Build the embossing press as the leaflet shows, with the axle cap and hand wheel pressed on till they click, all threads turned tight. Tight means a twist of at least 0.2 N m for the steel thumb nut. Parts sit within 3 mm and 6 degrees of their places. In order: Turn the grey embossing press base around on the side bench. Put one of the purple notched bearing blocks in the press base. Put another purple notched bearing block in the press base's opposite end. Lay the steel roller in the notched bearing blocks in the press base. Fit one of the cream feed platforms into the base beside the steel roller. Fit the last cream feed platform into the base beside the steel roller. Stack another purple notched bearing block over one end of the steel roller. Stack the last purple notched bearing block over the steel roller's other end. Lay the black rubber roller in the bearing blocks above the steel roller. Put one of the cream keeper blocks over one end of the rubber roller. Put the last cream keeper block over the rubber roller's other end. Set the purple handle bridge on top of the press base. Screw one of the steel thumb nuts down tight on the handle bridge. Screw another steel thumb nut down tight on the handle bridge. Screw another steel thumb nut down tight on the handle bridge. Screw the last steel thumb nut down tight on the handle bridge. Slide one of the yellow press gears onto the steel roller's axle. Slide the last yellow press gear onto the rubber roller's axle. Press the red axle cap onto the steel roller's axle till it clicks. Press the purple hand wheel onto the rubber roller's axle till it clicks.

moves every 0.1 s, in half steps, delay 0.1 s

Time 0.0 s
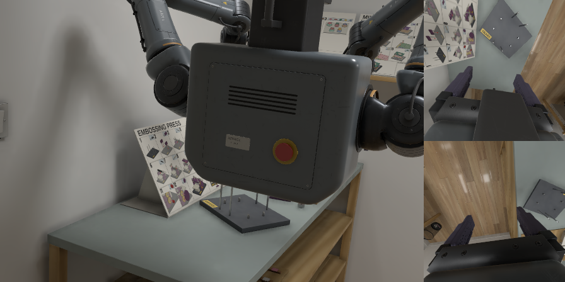C514 R593577568500600500412500548094e614467501 L514568623500600500588500452094e452484582

hold
R500494500 L500494500
R500482500e500482500 L500482500e500482500
R500466500e499464502 L500466500e499466502
R499454502e500456500 L502454501e500456500
R500450500e500456496 L500452500e502454496
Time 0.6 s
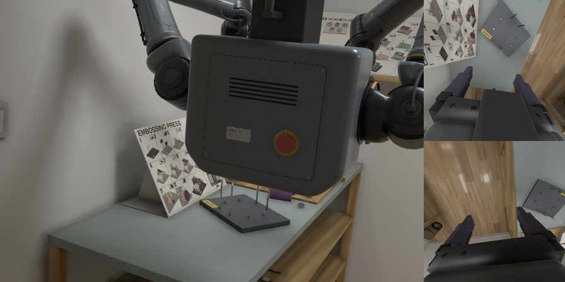C514 R593571568500600500412500548094e614463501 L514562623500600500588500452094e452480582

R500452500e500458496 L500452500e502456496
R500458500e501460498 L500458500e500460500
R500460500e500460500 L500460500e500460500
R500464500e501460503 L500464500e499460502
R500476500e500466509 L500476500e499466506
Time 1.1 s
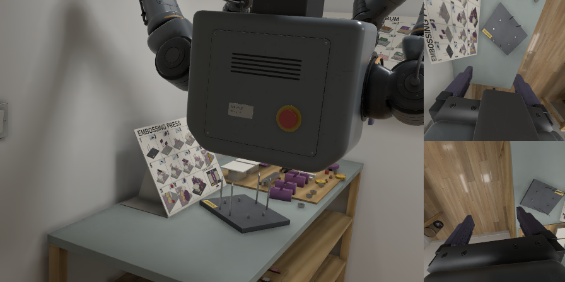C514 R593558568500600500412500548094e614451500 L514550623500600500588500452094e452468582

hold
L500500500
hold
hold
hold
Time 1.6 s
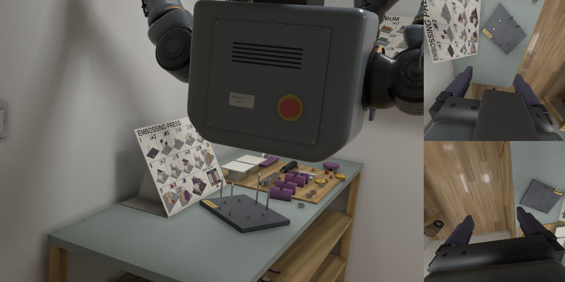C514 R593557568500600500412500548094e614447501 L514548623500600500588500452094e452464582

B500500501
B502498505
B505494513
B508491522
B511488530
B513485538
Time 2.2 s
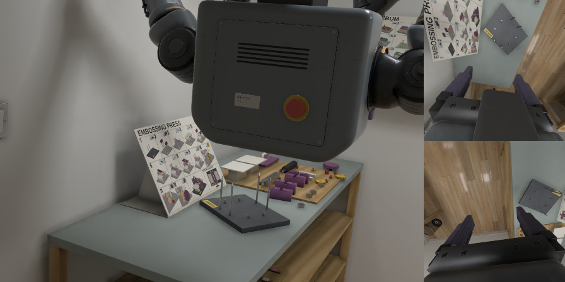C514 R592557570500600500411500545094e617447505 L513548623500600500589500455094e451464580

B516482545
B519479552
B521477558
B523475563
B525473568
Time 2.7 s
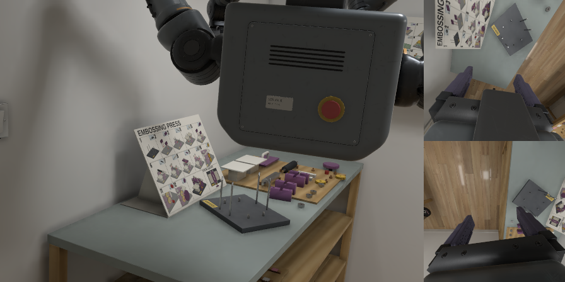C514 R591557583500600500405500530094e626447524 L503548622500600500596500470094e450464568

B527471573
B528470576
B529470578
B530469580
B530468581
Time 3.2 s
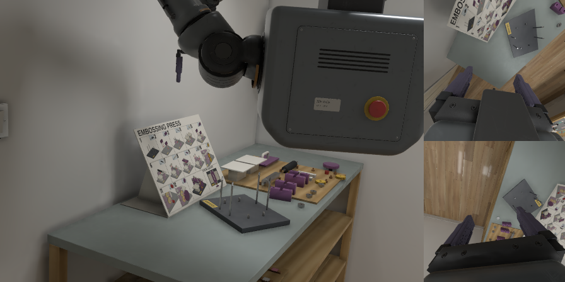C514 R584557602500600500400500503094e634447556 L489548616500600500600500498094e452464549

B530468581
B530469580
B529470579
B528471576
B527472572
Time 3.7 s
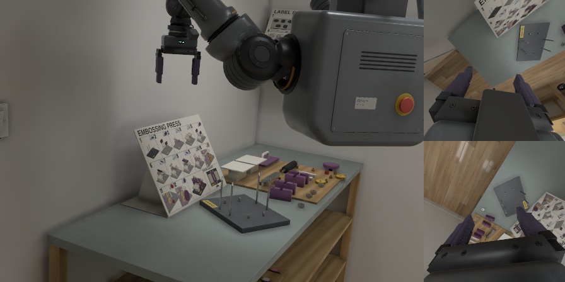C514 R568556622500600500405500469094e631447593 L474548603500600500595500531094e461464530

B525473567
B523475563
B521478557
B518480551
B515482544
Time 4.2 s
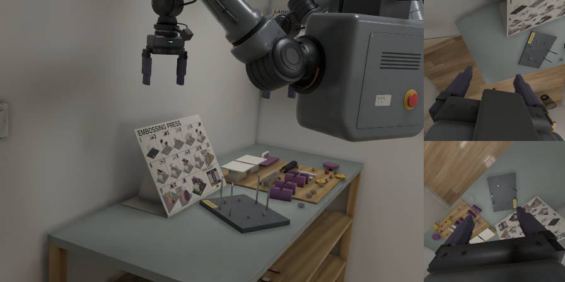C514 R552557634500600500416500446094e621447621 L466548591500600500584500554094e472464517

L501500498 B513485537
B511488529
B507492520
B504495512
hold
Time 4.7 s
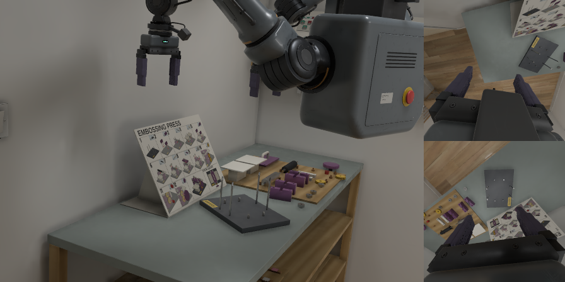C514 R543556638500600500424500435094e613447634 L463548585500600500576500565094e479464511

hold
hold
hold
R500502500500502500500
R496508498500518500500e496512524
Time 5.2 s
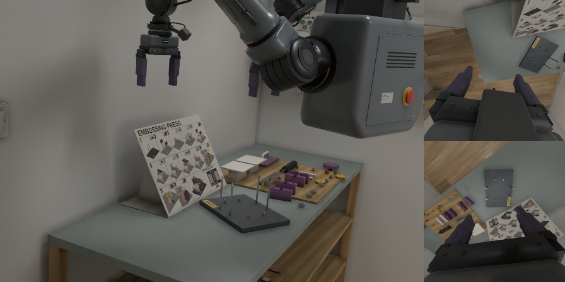C514 R543557638500600500424500435094e613447635 L463548584500600500576500565094e479464511

R493516497500536500500e492528553
R489524495500558500500e483546573
R487532494500576500500e476548564
R485536493500584500500
R485538493500586500500
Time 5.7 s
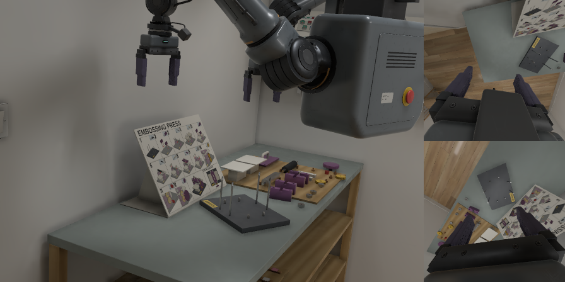C514 R541562637500600500404500472094e609456648 L463548584500600500576500565094e479464511

R485538493502586501500
R485538493502586501492
R486536492500586500500
R486536492500586500500
R484538493500588500500e471532516
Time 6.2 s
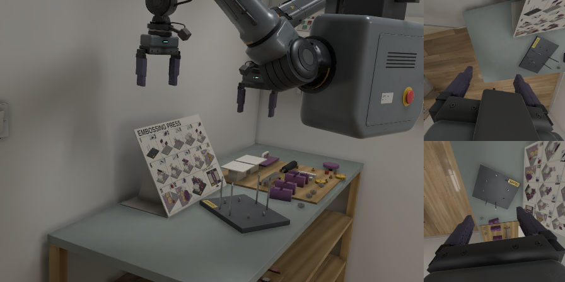C514 R537572635500600500415500552094e601465655 L463548584500600500576500565094e479464511

R485538493500588500500
R485538493500586500500
R485538493502586501500
R485536493502586501500
R486536492499588502500e475538511
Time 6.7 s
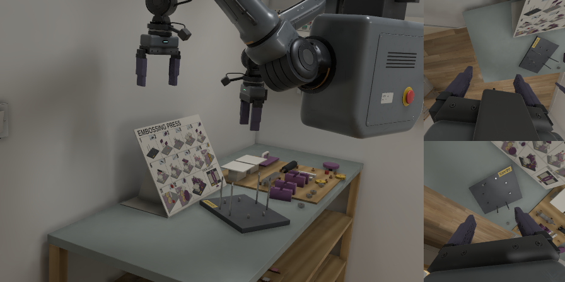C514 R533582633500600500473500596086e593476660 L463548584500600500576500565094e479464511

R484538493499588502500
R485538493502586501500
R485538493500586500500
R485536493500588500500
R485536493500588500500e477542503
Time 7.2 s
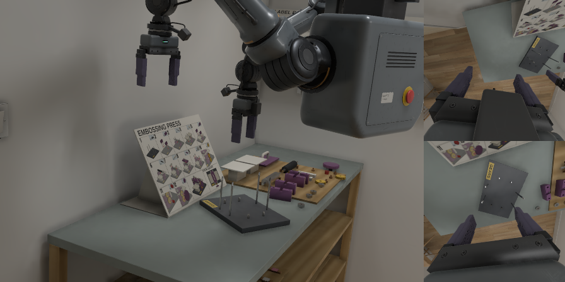C514 R528593631500600500560500580086e586488663 L463548584500600500576500565094e479464511

R484538491502586501500e478540501
R486538492502586501500e479544502
R485538493500588500500e481546503
R485536493500586500500
R484536493500586500500
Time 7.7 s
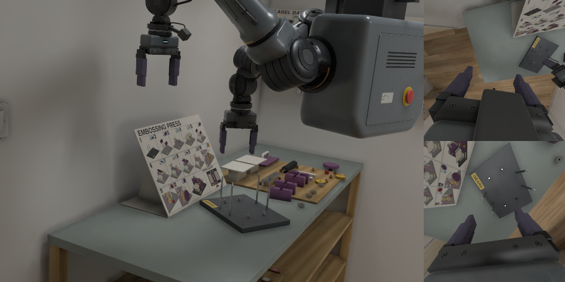C514 R524604629500600500600500508086e580500664 L463548584500600500576500565094e479464511

R484538491500588500500
R485538493502586501500
R485536493502584501500e488542497
R487536494500578500500e489538495
R491538496499554502500
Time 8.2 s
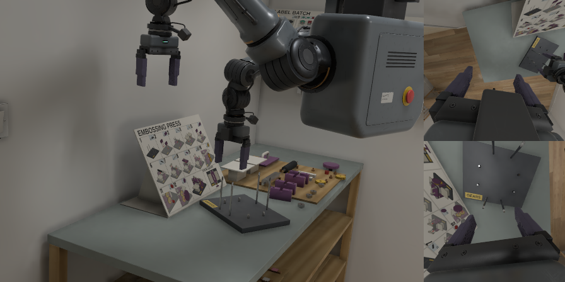C514 R520614627500600500573500432086e576514663 L463548584500600500576500565094e479464511

R495538496500530500500
R498524499500514500500
hold
hold
hold
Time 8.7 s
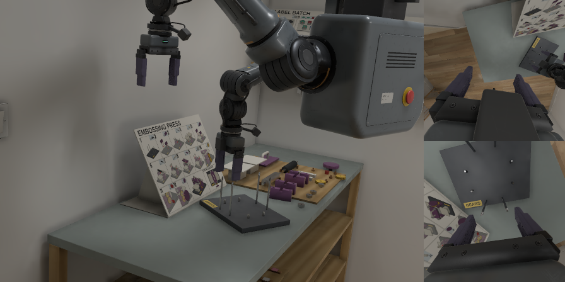C514 R519621627500600500551500414086e574521663 L463548584500600500576500565094e479464511

R501516498
R503532499
R503542499
R502544501
R499546502
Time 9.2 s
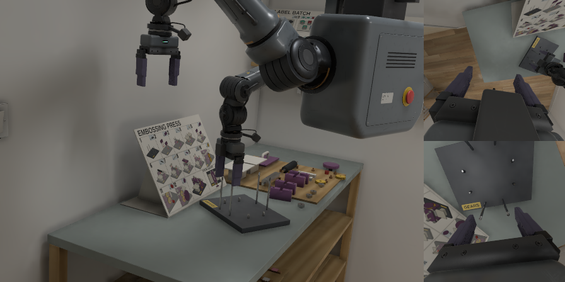C514 R519627627500600500551500414086e574524662 L463548584500600500576500565094e479464511

R500548500
R500544500
R500536500
R500520500e494506493
R500506500
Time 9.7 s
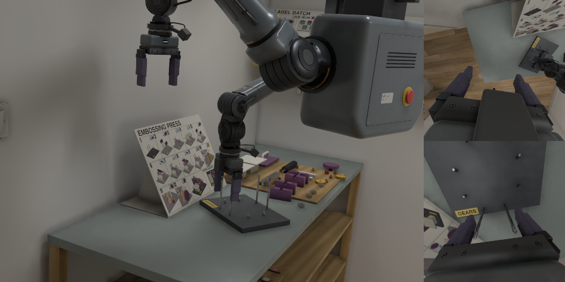C514 R519639627500600500551500414086e573532660 L463548584500600500576500565094e479464511

hold
R502500501500500500460
R500500500500500500460
R500500500500500500460
R500500500
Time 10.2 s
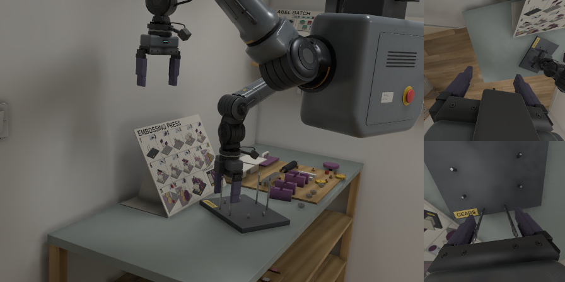C514 R519640627500600500551500414086e572532660 L463548584500600500576500565094e479464511

hold
R500500500500500500460
R500500500500500500460
R500500500500500500490
R501500498500498500490
R500500491500488500490
R501500483500476500500
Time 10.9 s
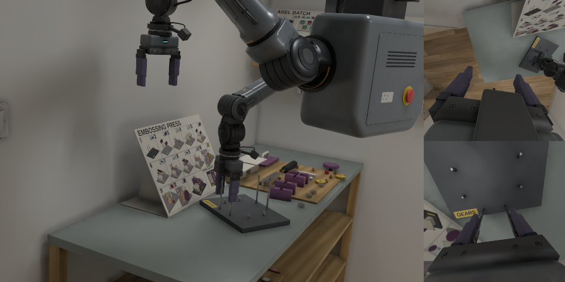C514 R519640627500600500551500414066e572532660 L463548584500600500576500565094e479464511

R503500473500464500500
R504500467500458500500
R506498468500458500500
R508498467500460500500
R507498470500460500500
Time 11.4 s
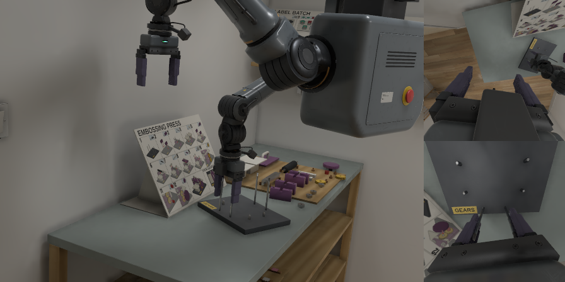C514 R519640623500600500570500429065e570531658 L463548584500600500576500565094e479464511

R508498473500460500500
R510498474500458500500
R511498476500456500500e488482488
R510498478500456500500e485478485
R512498477500456500500e490484489
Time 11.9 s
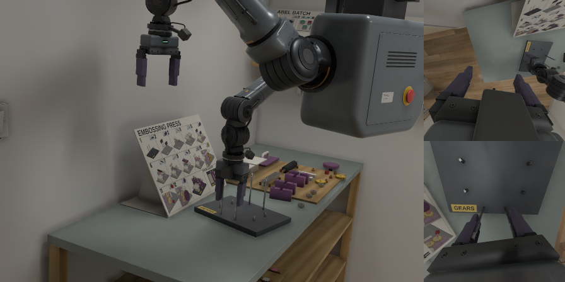C514 R521640617500600500586500449064e568529656 L463548584500600500576500565094e479464511

R513498475500456500500e490488489
R514498478500458500500
R515498481500458500500
R514498482500458500500e497498497
R514498482500458500500e500508500
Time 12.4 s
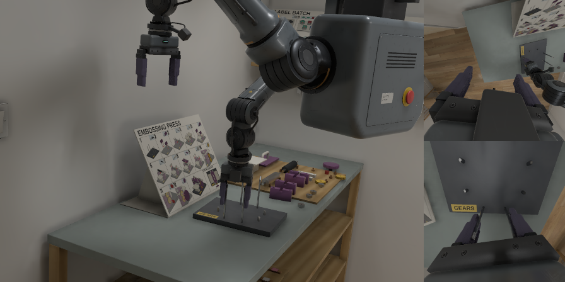C514 R525640610500600500598500482064e566526653 L463548584500600500576500565094e479464511

R516498483500458500500e500504500
R517498486500458500500e497490497
R517498490500458500500
R516498489500458500500
R517498490500458500500
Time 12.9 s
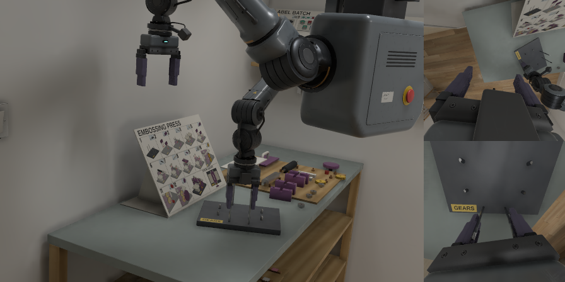C514 R529640606500600500600500510064e566526653 L463548584500600500576500565094e479463511

R517500490500456500500e500500500
R516498494500456500500e506510507
R517498497500458500500
R519498497500460500500
R517498501500458500500
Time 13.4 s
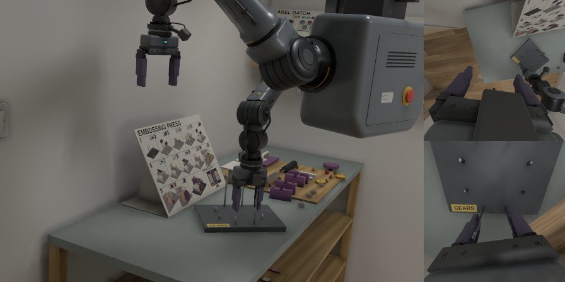C514 R535640604500600500591500542064e567527654 L463548584500600500576500565094e479464511

R516498503500456500500
R515498505500456500500
R515498505500458500500
R516498507500458500500
R516498509500456500500
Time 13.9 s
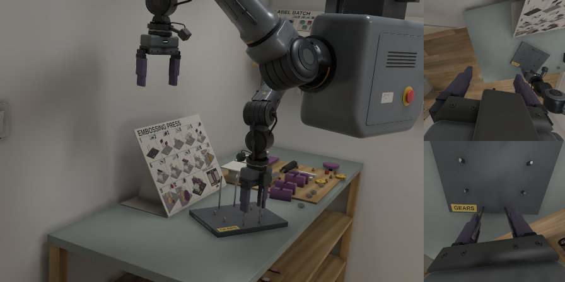C514 R539640605500600500574500567064e568524656 L463548584500600500576500565094e479464511

R514498513500456500500
R513498515500456500500
R513498515500458500500e507492508
R512498516500458500500e513500515
R512498516500456500500e513498515
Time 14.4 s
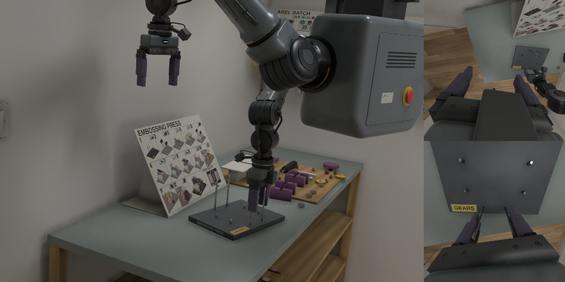C514 R543640609500600500550500587064e570521658 L463548584500600500576500565094e479464511

R512498516500458500500e510492511
R510498517500460500500e510498511
R509498519500458500500e515502515
R509498519500458500500e515504515
R507498518500458500500e515504515
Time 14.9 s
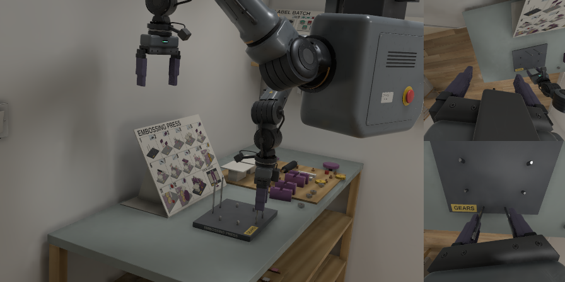C514 R546640614500600500520500598064e574521662 L463548584500600500576500565094e479464511

R505498518500458500500e517506516
R504498520500458500500e513502515
R504498520500460500500e517502516
R502498521500460500500e518506514 Le498500499
R499498522500458500500e512498512
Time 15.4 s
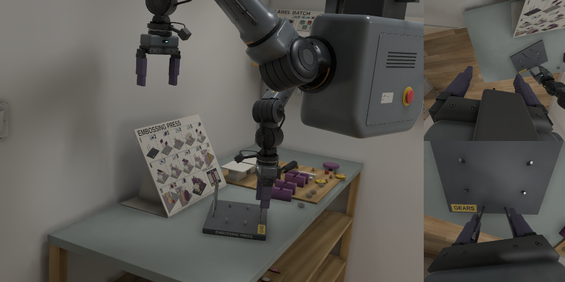C514 R548640619500600500492500600064e579523667 L463548584500600500576500565094e479464511

R500498520500458500500e506490507
R498498519500458500500e509498509
R495498520500458500500e515506511 Le503502499
R495498520500458500500e510500507 Le502498501
R494498519500458500500e505492504
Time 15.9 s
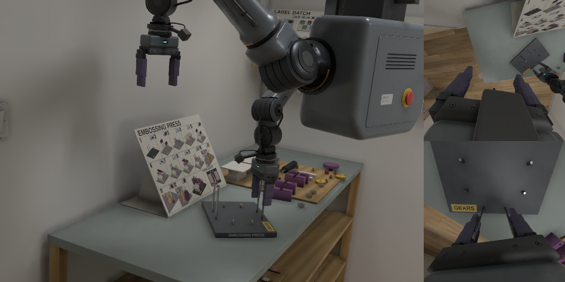C514 R547640625500600500460500591064e583524670 L463548584500600500576500565094e480464511

R493498516500460500500e506500505 Le500498500
R493498515500464500522e512508508
R499498508500474500500e510508507
R501498503e502500501
hold
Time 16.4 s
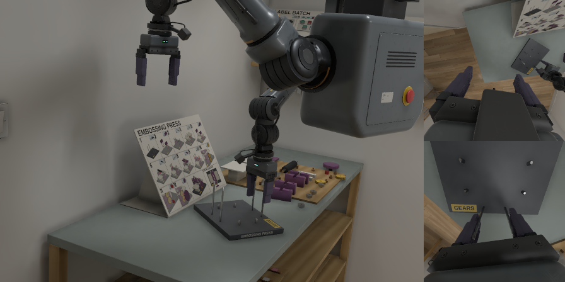C514 R546640629500600500438500579064e586525672 L463548584500600500576500565094e480463511

hold
hold
hold
hold
R500474500
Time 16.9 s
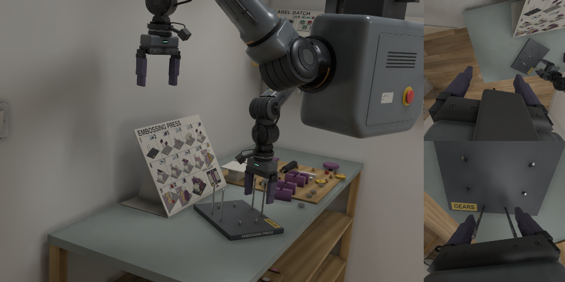C514 R546640629500600500435500576086e586525672 L463548584500600500576500565094e480464511

R500446500
R500428504
R505422509500504500500
R515424531500518500500
R529432557501534498460
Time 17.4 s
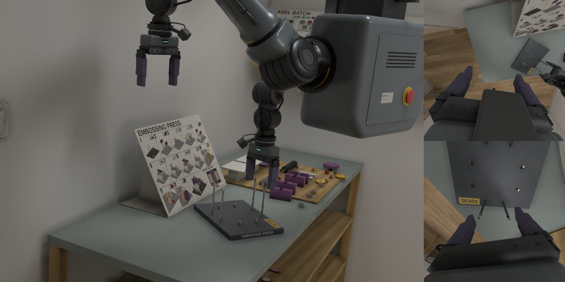C514 R546625630499600500436500577086e590515674 L463548584500600500576500565094e480464511

R544456583501548498460
R550484599500556500460e599488538
R552520600498558499460e591510532
R550548599500558500473
R551560597500556500500
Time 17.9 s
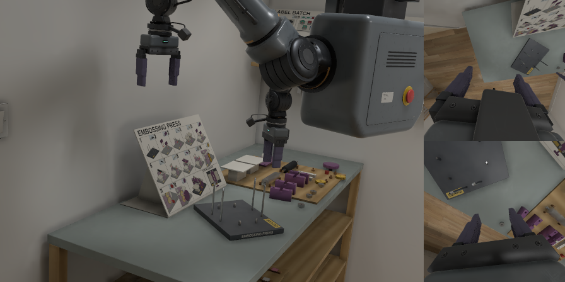C514 R558617653500600500476500597055e613509683 L463548584500600500576500565094e479463511

R551556597500554500500e579556515
R548552594501552498500
R543550581503546499500
R525546553502528501500
R512544523502512501500
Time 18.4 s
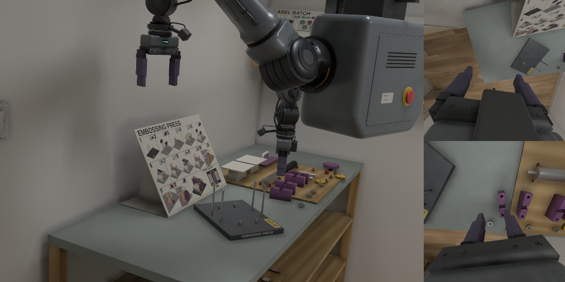C514 R571632678500600500526500597042e631522686 L463548584500600500576500565094e480464511

R502528505
hold
R499500502500500500500
hold
hold
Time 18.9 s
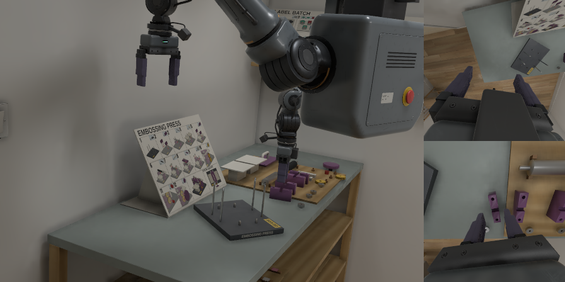C514 R573638681500600500531499595042e632525686 L463548584500600500576500565094e480464511

R501518498
R503538499e496528498
R503544499e503542497
R500538500e503534497
R502530501e495520498
